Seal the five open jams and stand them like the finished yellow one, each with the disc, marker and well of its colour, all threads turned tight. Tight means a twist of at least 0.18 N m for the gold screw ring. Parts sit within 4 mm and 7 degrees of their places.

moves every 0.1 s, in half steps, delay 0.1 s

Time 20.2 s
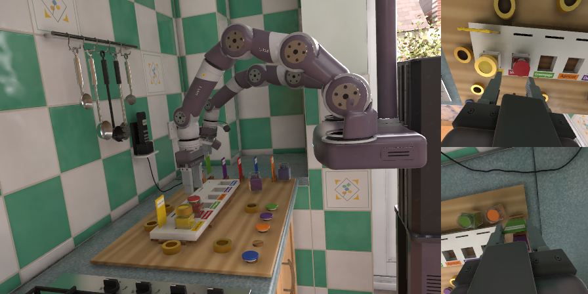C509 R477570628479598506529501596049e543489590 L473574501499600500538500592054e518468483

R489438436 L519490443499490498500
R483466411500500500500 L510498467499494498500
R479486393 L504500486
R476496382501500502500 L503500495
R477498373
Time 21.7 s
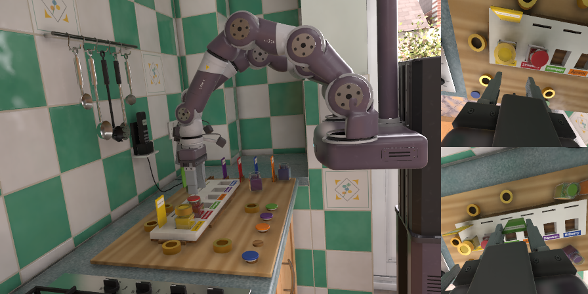C509 R460561541476597508530500596049e536473544 L476572491500600500532500595054e521463477

R494552464
R499540484
R501522496
hold
hold
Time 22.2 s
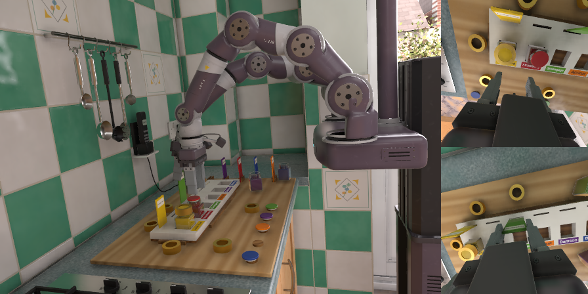C509 R458572533475597507529501596049e533482538 L476572491500600500532500595054e521463477

hold
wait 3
R504500505 L503498503
hold
hold
hold
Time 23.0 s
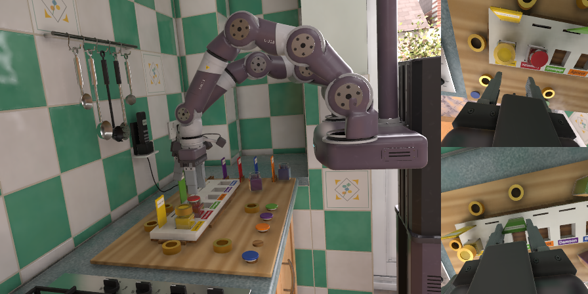C509 R459572534475597507529501596049e533482538 L476572491500600500532500595054e521463477

R506506498503500501500
R505516496
R505516496
R502514499501500502500
R503518501e491508499 Le500502500
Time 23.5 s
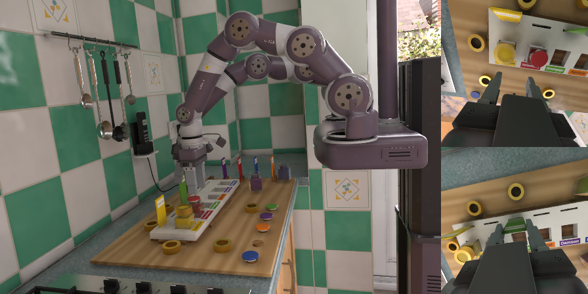C509 R459574533475596508529500596049e533483538 L476572491500600500532500595054e521463477

R504520501
R504518501
R504514501
R504506501
hold
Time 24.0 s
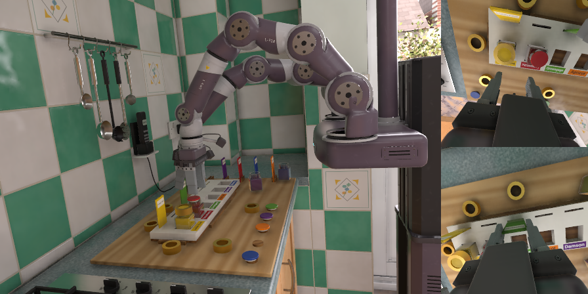C509 R459580533474596508529500596049e531485537 L476572491500600500532500595054e521463477

hold
L497498503
L489498506501498502500
L468498513502498506500
L444496521503498508500
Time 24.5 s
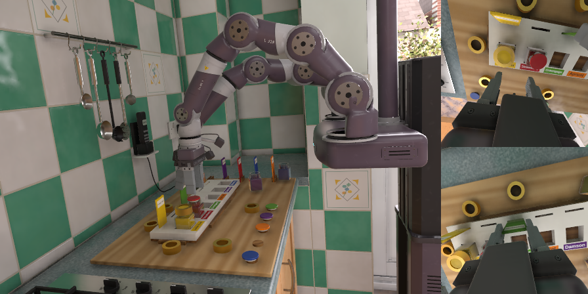C509 R459580533474596508529500596049e531485537 L474572492499600500532500595054e520463477

L415496530502496512500
L394498537503494516500
L387502542506494517500
L391506540505494515513
L408524533504496513500
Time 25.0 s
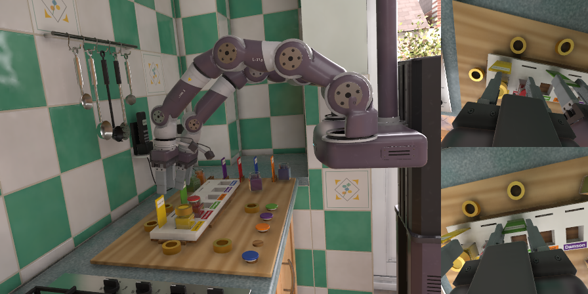C509 R459580533474596508529500596049e531485537 L445573501487599503527500596062e509481481

L430544525504498511500
L461564515503498509500
L483574506
L494572502
L501560502
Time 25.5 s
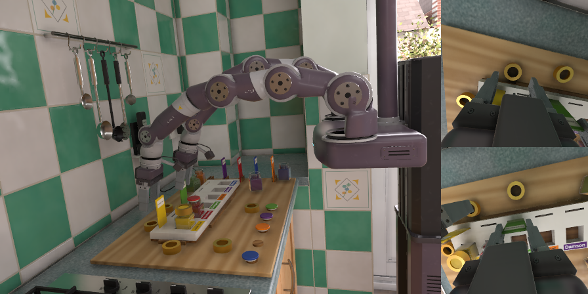C509 R459580533474596508529500596049e531485537 L434588505483598504525500597067e504499483

L504540501
L504518501
L504504499
hold
hold
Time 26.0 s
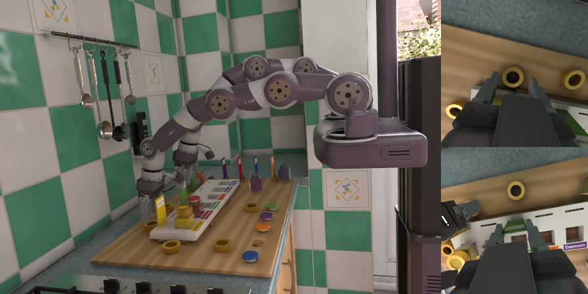C509 R459580533474596508529500596049e531485537 L434596505482598505525500597067e504508483

L504498501
R504500501499502498513
hold
R504500501500500500500
hold
R502494499
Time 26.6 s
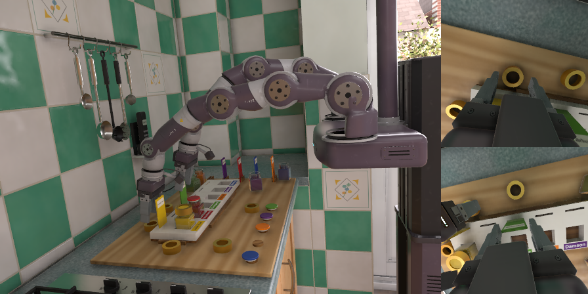C509 R459580533474596508529500596062e531485537 L434596505482598505525500597067e504508483

R502486499
R503476501
R503466508
R504462520
R508472542500498500500
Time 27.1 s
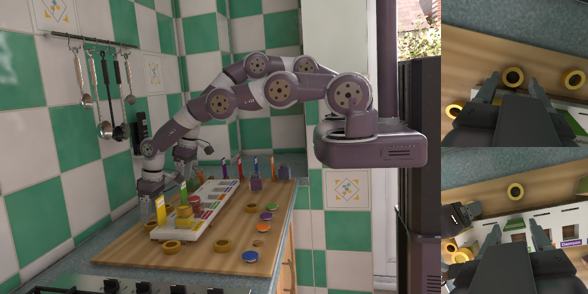C509 R459574535474596508529500596062e533481538 L434596505482598505525500597067e504508483

R511488566
R514498592499498498500
R513498609500496500500 L503498501
R516498619500496500500
R518496623500496500503
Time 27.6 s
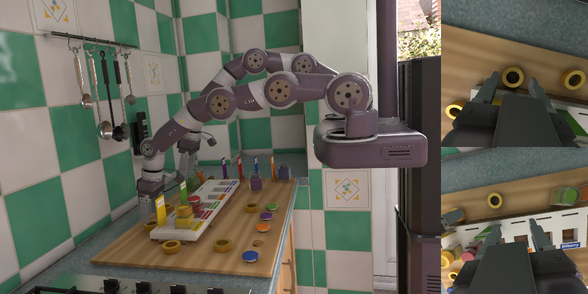C509 R461573557474596507526500596062e534478549 L434596505482598505525500597067e504508483

R518496623502496499500
R518498623502496499500
R515498621500496500500
R515500621500496500500
R516508619502496499500
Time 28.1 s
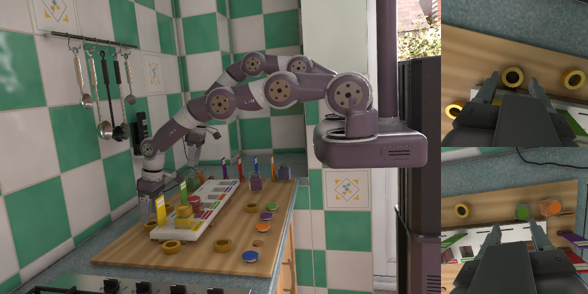C509 R465572590474597505522501597065e536479568 L434596505482598505525500597067e504508483

R518522610502496499500
R513534590
R509542566503498501500
R507534540
R506520517
